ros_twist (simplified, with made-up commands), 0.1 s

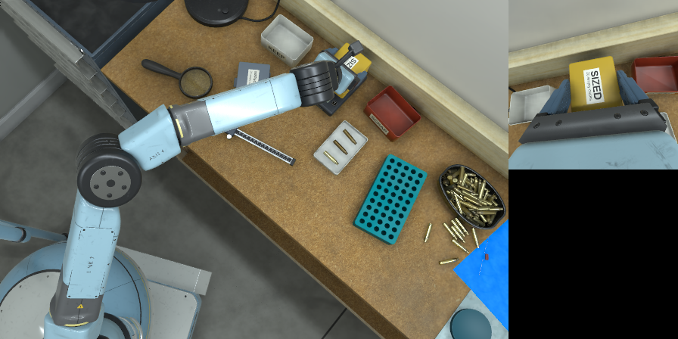R 604 846 120, 34 66 -67, 89 -46 0, 83. Camera 513 283 1110, -6 24 -97, 96 27 1

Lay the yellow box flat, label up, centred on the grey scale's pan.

twist: {linear: {x: -0.010, y: 0.058, z: -0.062}, angular: {x: 0.00, y: 0.00, z: 0.00}}
gripper: {position: 0.077}
